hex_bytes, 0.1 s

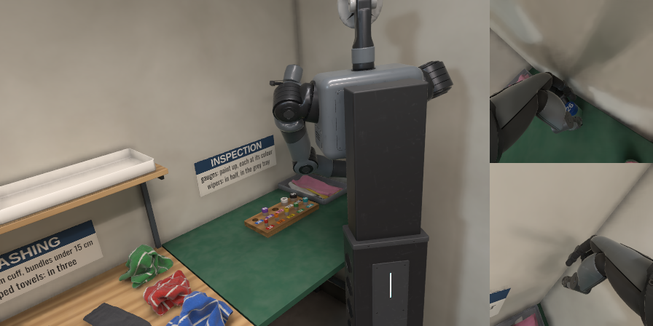R 173 317 1644, -3 92 39, 18 -37 91, 11, tips 17 27 124, 25 66 125, 6 43 74, -13 40 67. L 505 731 1439, 12 99 3, 21 0 -98, 38, tips 17 -20 124, 26 -74 125, 6 -74 125, -13 -40 67. Base. Camera 770, -4 34 94, 99 13 0

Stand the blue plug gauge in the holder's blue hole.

800800800800800800E0D800800800800800800800800800800800800800800800800800800B857FF7D98007F9826800800826800800800800800800800
